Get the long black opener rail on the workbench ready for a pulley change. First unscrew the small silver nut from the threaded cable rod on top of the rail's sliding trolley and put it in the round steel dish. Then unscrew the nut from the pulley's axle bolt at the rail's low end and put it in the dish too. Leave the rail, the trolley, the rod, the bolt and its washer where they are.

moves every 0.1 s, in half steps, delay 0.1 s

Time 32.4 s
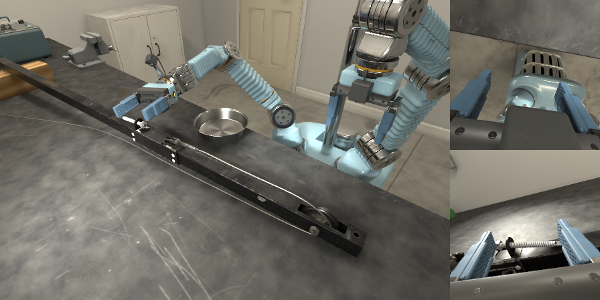C537 R435570384453503412412512547088e494577509 L562576364500600500429500570094e621558399

R514496497501528504500e485514484
R520500492504530507500e496502470
R514506492503528506500e496502467
R502510493501520501500e492506474
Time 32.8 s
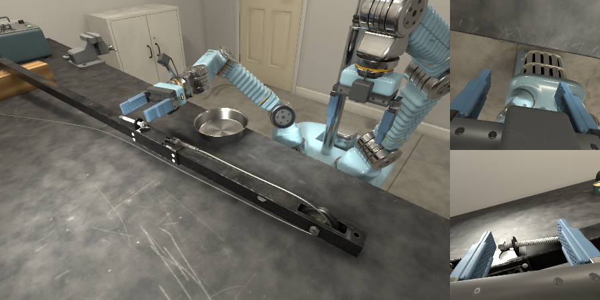C537 R437570383438502422422509562088e490581507 L562576364500600500429500570094e621558399

R489508503500508500500e493506490
R484502510499498499500e494506506
R490496513499494499500
R498492507499490499500
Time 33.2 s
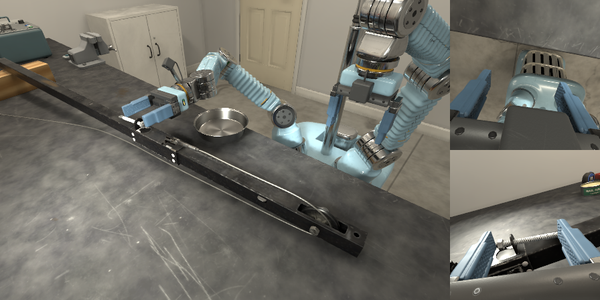C537 R436572383432502427427509568088e489581505 L562576364500600500429500570094e621558399

R503486506497486497500
R498482507496478496500
R491488506499468496500
R484498504499464499500e507494513
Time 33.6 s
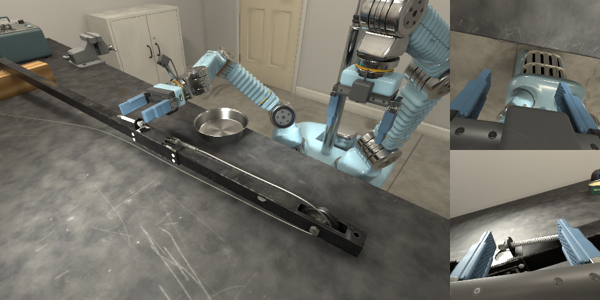C537 R435570385440502420421511560088e490581508 L562576364500600500429500570094e621558399

R487496504497474500500e503496506
R494496503
hold
hold
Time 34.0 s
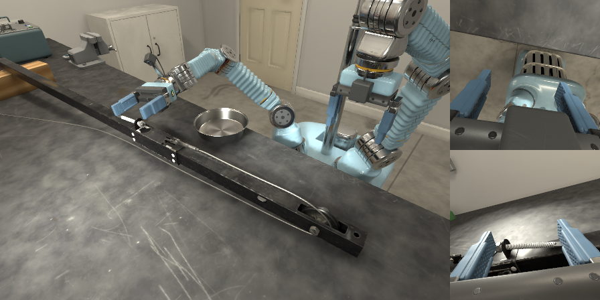C537 R433570385454502411412513545088e491580510 L562576364500600500429500570094e621557399

hold
R504506499
R504512496500502497500
R500512494499508496500
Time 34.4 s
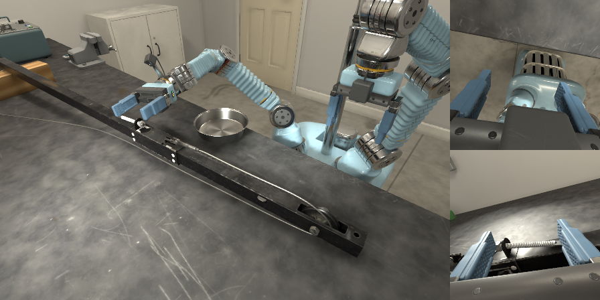C537 R433571385454502411412513546088e490581510 L562576364500600500429500570094e621557399

R496506496499512496500
R493506496497514494500
R492504497497516491500
R490506496499516493500
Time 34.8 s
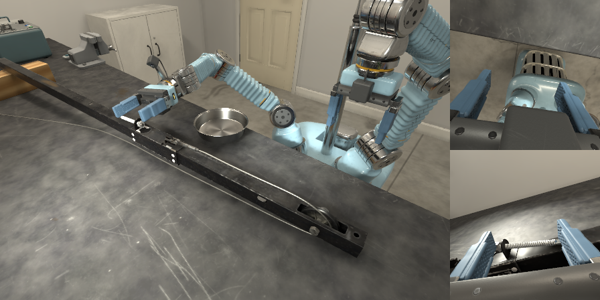C537 R433571384448501415416515552088e487585509 L562576364500600500429500570094e621557399

R490506496499516496500
R492504500499508493500
R494500503496498490500
R498498507500484494500e505496511
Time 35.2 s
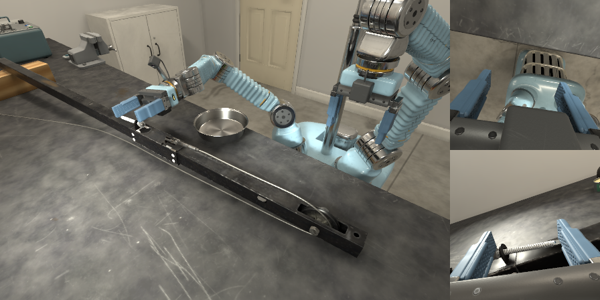C537 R431570384442501419420518558088e486586507 L562576364500600500429500570094e621557399

R504494510506476506500
R511494506506478509500
R518492502504484507500
R516494499
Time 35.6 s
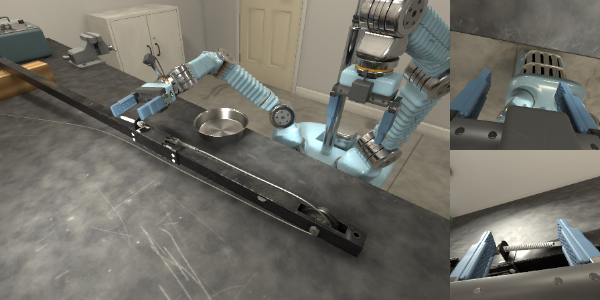C537 R432570385453502412413514547088e488583510 L562576364500600500429500570094e621558399

R508496500500496503500
hold
hold
hold
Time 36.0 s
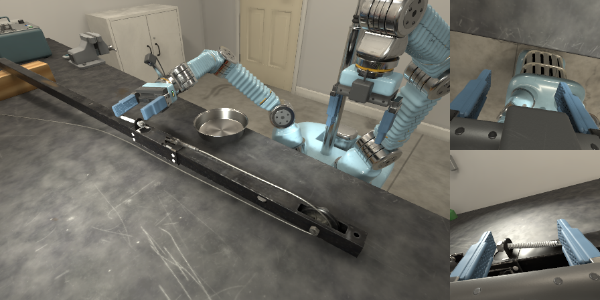C537 R434570384455502410411513544088e490582510 L562576364500600500429500570094e621558399

R500504500500502497500
R497512500500504497500
R496512499500508497500
R493506498499512496500
R492506497497516494500
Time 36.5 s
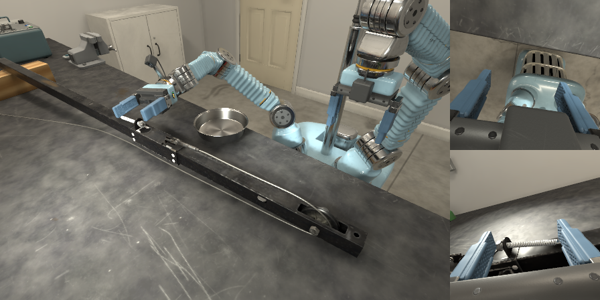C537 R433571384452502412413513547088e487585510 L562576364500600500429500570094e621558399

R490504498496516493500
R489506497499518493500
R489506497500516494500
R490504501499510493500
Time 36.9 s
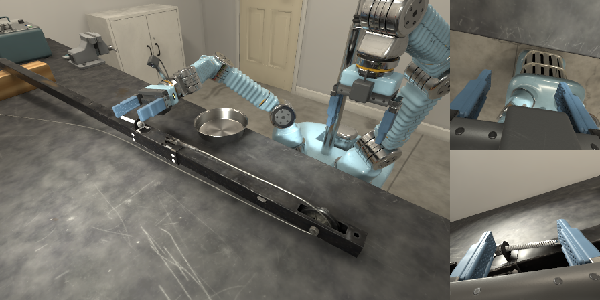C537 R432570384445501417418516555088e485587508 L562576364500600500429500570094e621558399

R493500504496498490500
R497498508500484497500
R503494509506476506500e515482519
R510494507506476509500
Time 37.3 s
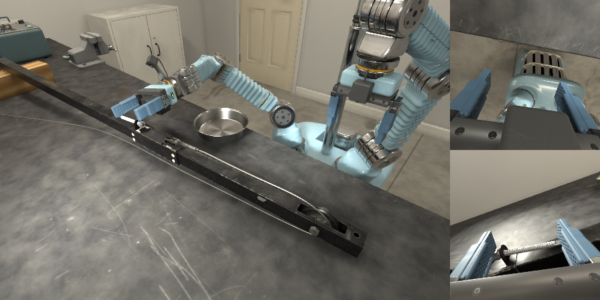C537 R431570384447502415417518552088e487585509 L562576364500600500429500570094e621558399

R518494502504482507500
R513506499
R506512497500502500500
R499510499499510499500
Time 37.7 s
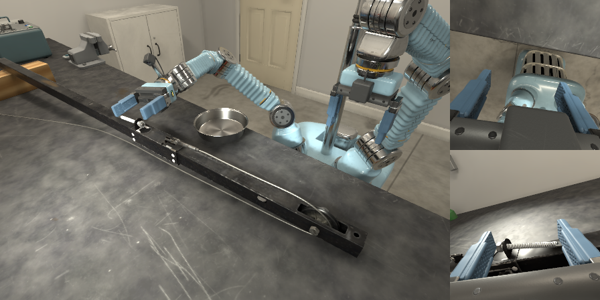C537 R433570384456502410411513544088e489583510 L562576364500600500429500570094e621557399

R496506499499514496500
R492504497497516491500
R492504497496516490500
R489506497499516493500
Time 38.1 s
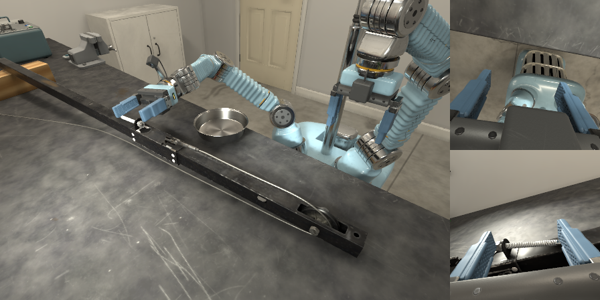C537 R433571384449501414415514551088e485586509 L562576364500600500429500570094e621557399

R489506497500516497500
R492504500499510493500
R493500504496500490500
R498496507500484494500
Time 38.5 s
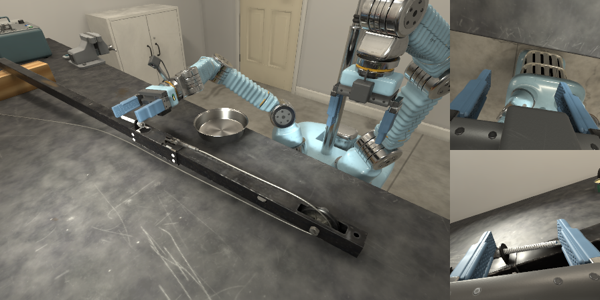C537 R432570384441501419420517558088e485587507 L562576364500600500429500570094e621557399

R503494509506476506500
R510494507506476509500
R518494502501482507500
R514504500500492503500
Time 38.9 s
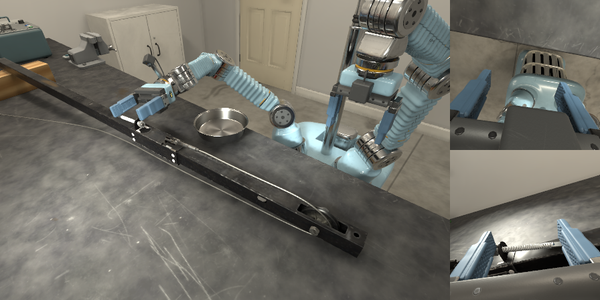C537 R432570385452502412413515547088e488584510 L562576364500600500429500570094e621558399

R504512499500502500500e494508500
R499510499500508497500e489514494
R496506496499514496500
R493504496499516493500
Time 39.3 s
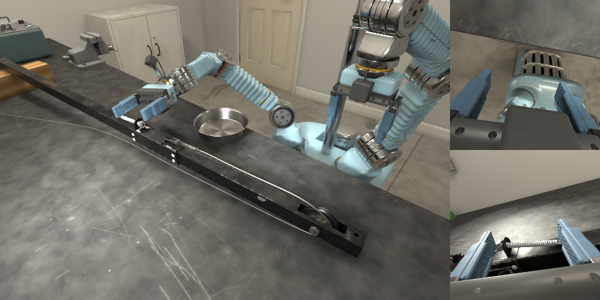C537 R433571384453501412413513547088e486586510 L562576364500600500429500570094e621558399

R492504497497516491500
R490506498499516493500
R489506497499516496500
R490504498497510494500
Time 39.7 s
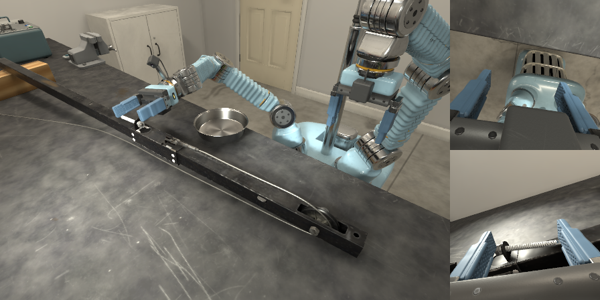C537 R432570384444501417419517556088e485587507 L562576364500600500429500570094e621558399

R493500504496500490500
R498496507500486494500
R503494509506476506500
R511494506506476509500e521476516
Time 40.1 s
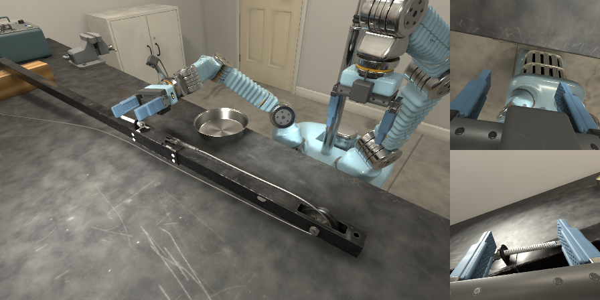C537 R431570384445502417418519555088e485587508 L562576364500600500429500570094e621558399

R518492502504482507500e517480509
R516494499501490504500
hold
hold
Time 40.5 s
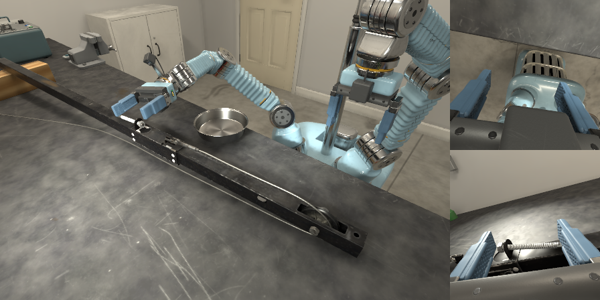C537 R433570384456502410411513544088e489583510 L562576364500600500429500570094e621558399

hold
R500508503501504499500
R497514503500508497500e490512501
R494512500500512497500e486518497
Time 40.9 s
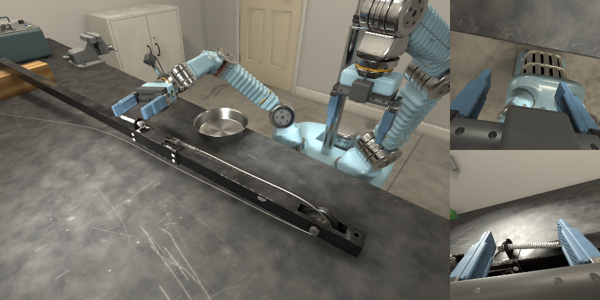C537 R433570384455502410411513544088e488583510 L562576364500600500429500570094e621558399

R493506498499514496500e485518493
R490506498497516494500
R490504498496516493500
R489506497499518493500
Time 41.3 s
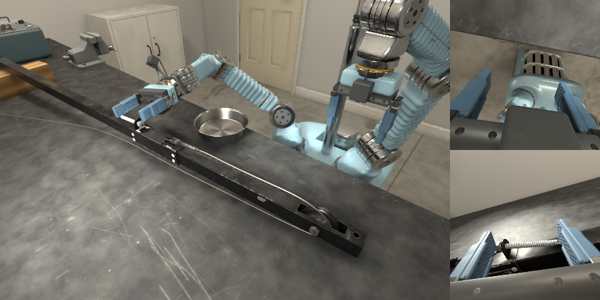C537 R433571384448501414415514551088e486586509 L562576364500600500429500570094e621557399

R489506497500516494500
R492504500499508493500
R493500504496498490500
R497498508499484496500
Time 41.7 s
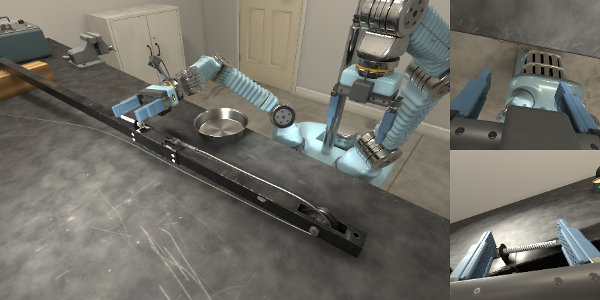C537 R431570384441501419421517558087e485587507 L562576364500600500429500570094e621557399

R503494509504476504500
R510494507506476509500
R518494502504484507500
R514504500
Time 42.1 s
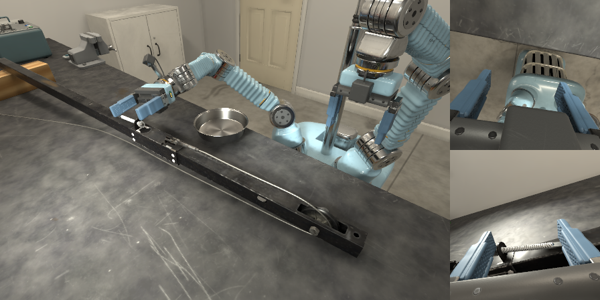C537 R431570385452502413414515548088e488584510 L562576364500600500429500570094e621558399

R504512499500502500500
R497512497500508497500
R494506497499514496500
R493504496497516494500
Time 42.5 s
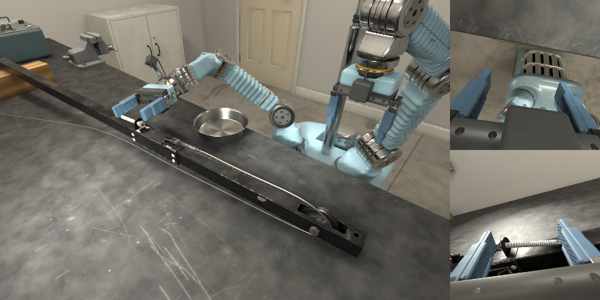C537 R433571385452501412413513548088e487585510 L562576364500600500429500570094e621557399

R492504497497516491500
R490506498499516493500
R489506497499516496500
R490504498496508493500
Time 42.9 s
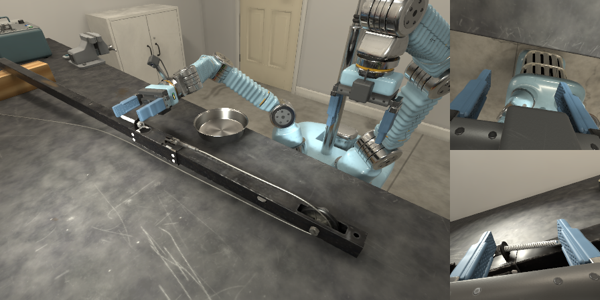C537 R432570384444501417419516556088e485587508 L562576364500600500429500570094e621557399

R493500501496498490500
R498496507500484494500e504496513
R504494510507476504500
R510494507506476509500
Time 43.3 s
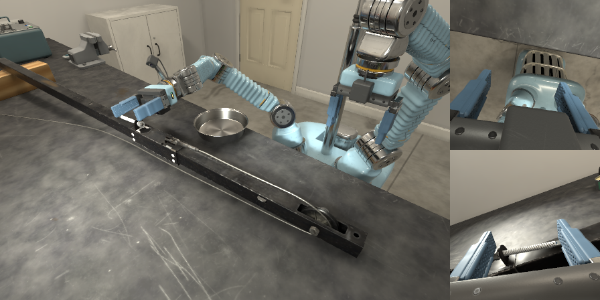C537 R431570384444502417419519555088e485587508 L562576364500600500429500570094e621557399

R517494503503484509500
R513504499
R504512499500502500500
R500510497500508497500
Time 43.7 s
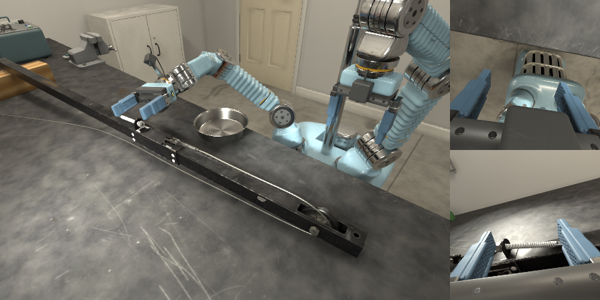C537 R433571385454502411412513546088e487585511 L562576364500600500429500570094e621557399

R497506497499514496500
R494504497499516493500
R492504497496516490500
R489506497499516493500
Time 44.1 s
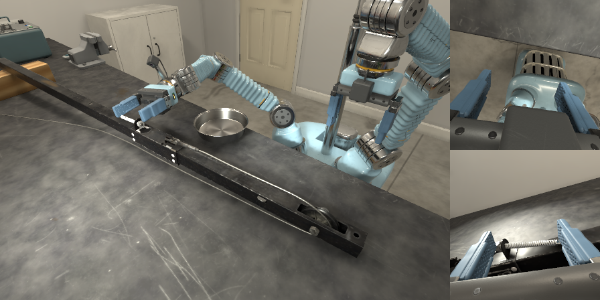C537 R433571384448501415416514552088e485587509 L562576364500600500429500570094e621557399

R489506497499516496500
R489504500496510493500
R493500504496498490500
R497496506501484496500
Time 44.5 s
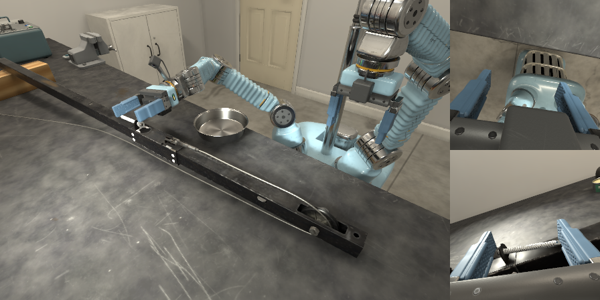C537 R431570384440501420421517559088e484588507 L562576364500600500429500570094e621557399

R503494509507476504500
R510492507506476509500
R518492505501482507500
hold
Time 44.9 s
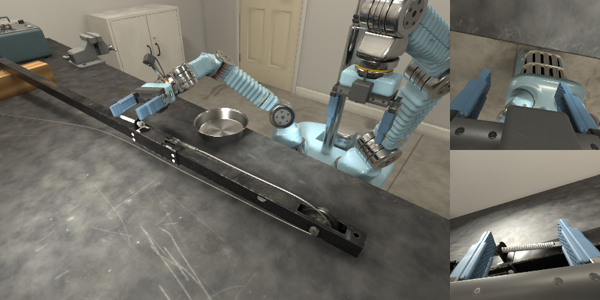C537 R432570385451503413414515548088e487584510 L562576364500600500429500570094e621557399

R507498499
R504496499
hold
R501496501501500501500
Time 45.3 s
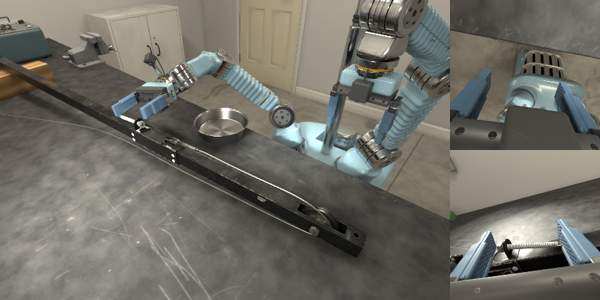C537 R433570385455502411412514545088e488584511 L562576364500600500429500570094e621557399

hold
hold
hold
R501506501499502499503
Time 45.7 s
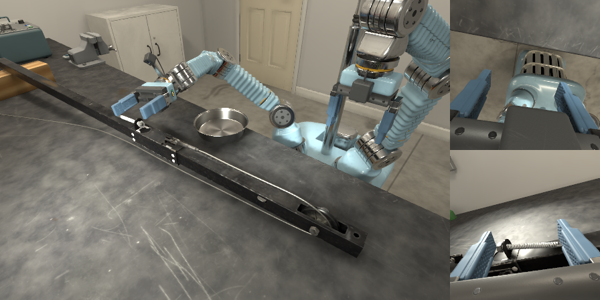C537 R433570385455502411412513545088e488583510 L562576364500600500429500570094e621557399

R500514500499504499500
R497512497499508499500
R496506496500512497500
R493504496499514493500
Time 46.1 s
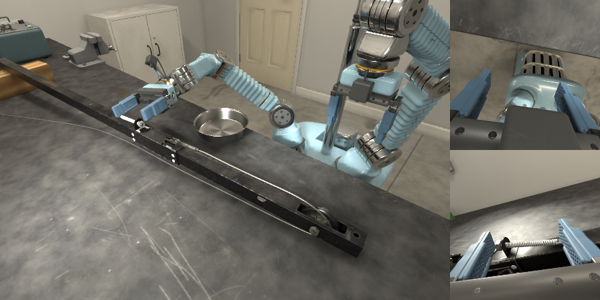C537 R433571385452501412413513547091e486586511 L562576364500600500429500570094e621557399

R492504497497516491500
R490506496497516494500
R490506496499516496500
R492504500497508491500
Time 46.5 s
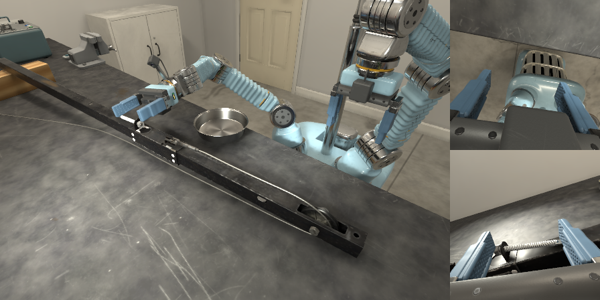C537 R432570384443501418419516557091e484588507 L562576364500600500429500570094e621557399

R494500503496498490500
R497498506501484496500e504498513
R503494509506476506500
R510494507506476509500
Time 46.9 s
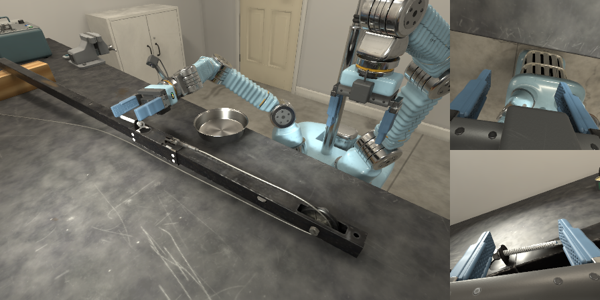C537 R431570384444502417419519555091e484588508 L562576364500600500429500570094e621557399

R517494503503482506500
R514504500501492501500
R504512499500502500500
R499510499499508499500
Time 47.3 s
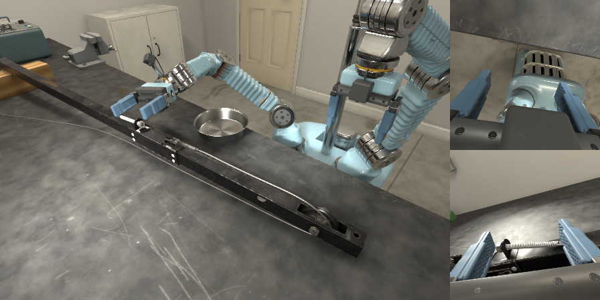C537 R433570385455502411412514545091e487585511 L562576364500600500429500570094e621558399

R494506497499512496500
R493506496499516493500
R492504497497516491500
R492506497497516494500
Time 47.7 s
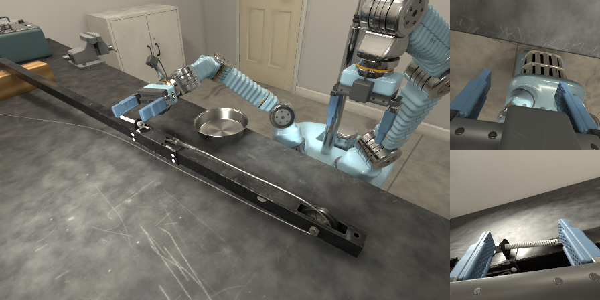C537 R432571384447501415416515552091e484588509 L562576364500600500429500570094e621557399

R489506497499516496500
R490504498497510491500
R491500503496498490500
R497498506501484496500
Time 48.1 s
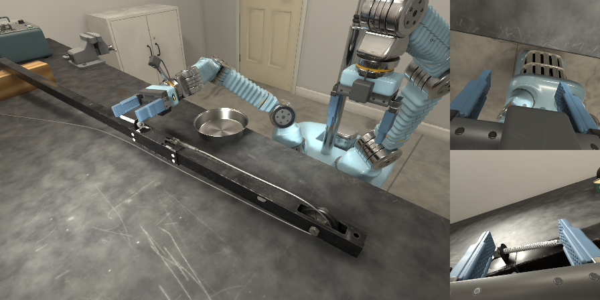C537 R431570384441501419421517558091e484589507 L562576364500600500429500570094e621558399

R503494509506476506500
R511494509506476509500
R515494504503482506500
R511504500501494501500
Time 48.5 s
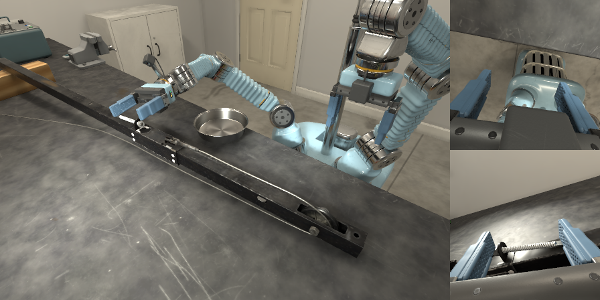C537 R432570385452502412413515548091e486586510 L562576364500600500429500570094e621558399

R504512499500502500500
R500512497499508499500
R496506499499512496500
R493506496499516493500
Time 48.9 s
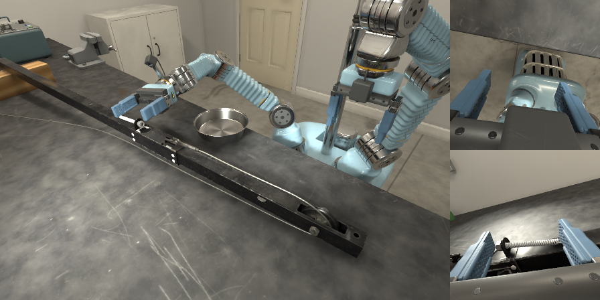C537 R433571385453501412413513547091e486586511 L562576364500600500429500570094e621557399

R492504497497518491500
R492506497499518493500
R489506497500516494500
R490504498497508491500
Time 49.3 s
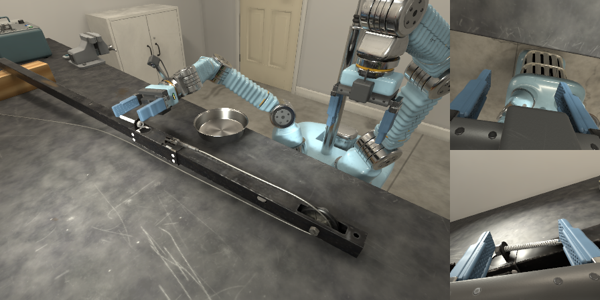C537 R432570384444501417418516556091e484588508 L562576364500600500429500570094e621558399

R491500503495498489500
R498498507499484496500
R504494510506476506500e515484521
R510494507506476509500e517480517
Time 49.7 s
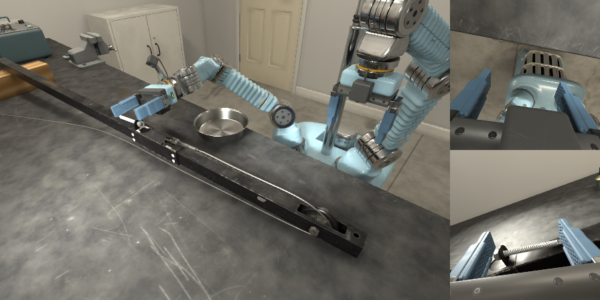C537 R431570384445502417418519555091e484588508 L562576364500600500429500570094e621558399

R515492504504482507500e515484510
R513496502e507492504
Re503498500
hold
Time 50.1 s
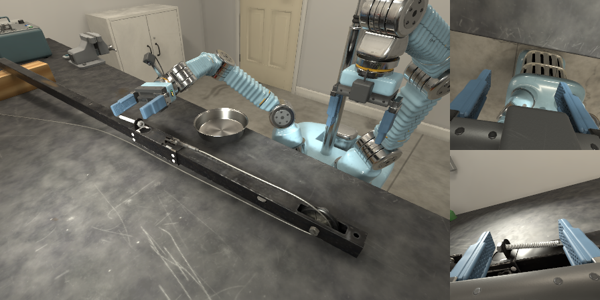C537 R433570385455502411411513545091e487585511 L562576364500600500429500570094e621558399

hold
R500506500
R497514500499500499500
R493512498499504499500
R492508497499510496500
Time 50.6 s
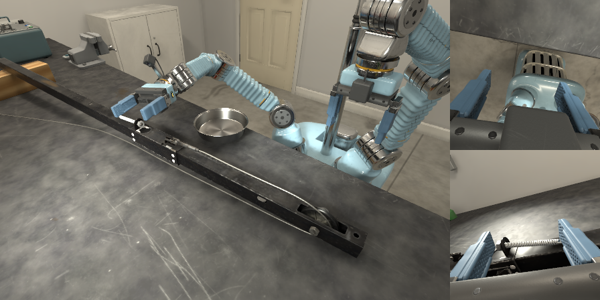C537 R433571385455502411411513544091e487586511 L562576364500600500429500570094e621558399

R490506496499516493500
R489506497497518491500
R489506497499516493500
R489508497500516494500
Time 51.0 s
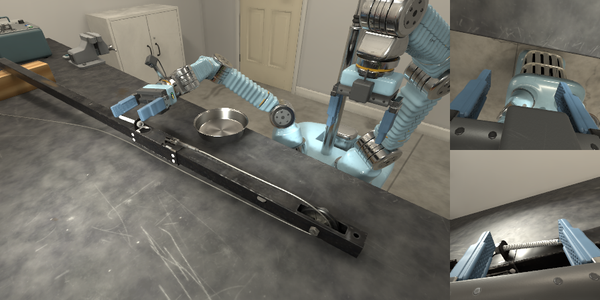C537 R432570384448501415416515552091e484588509 L562576364500600500429500570094e621558399

R492504500497508491500
R493502504496500490500
R498498507500486494500
R503496509506476506500
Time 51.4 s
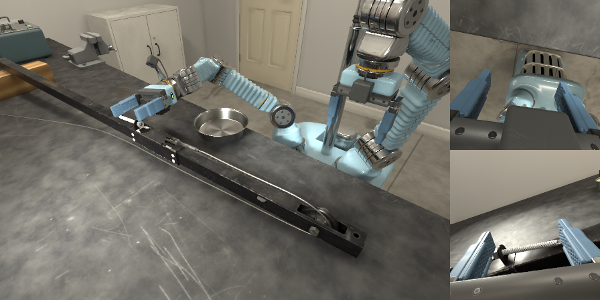C537 R431570384444501417419519556090e484589508 L562576364500600500429500570094e621558399

R508496509506474509500
R513496504503480506500
R510502502500492503500
R504512499500502500500e503496500
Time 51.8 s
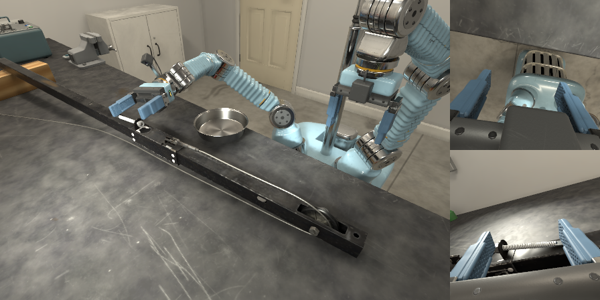C537 R432570385457502410411514543091e488584511 L562576364500600500429500570094e621558399

R500510497500508497500e496504496
R496508496499514496500e486514491
R493506496499516493500e482520490
R492506497497516491500
